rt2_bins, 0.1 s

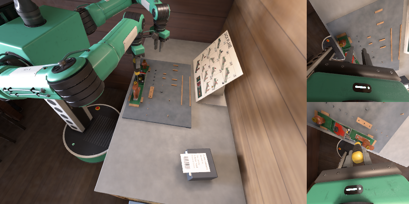R 443 117 228, 0 0 -100, 70 -71 0, 28. L 497 342 194, 0 0 -100, 94 -35 0, 27. Base. Camera 694 -435 716, -15 57 -81, 95 31 4

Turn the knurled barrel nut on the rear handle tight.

0 128 128 128 128 127 168 255 128 128 128 128 128 128 193 128 128 128
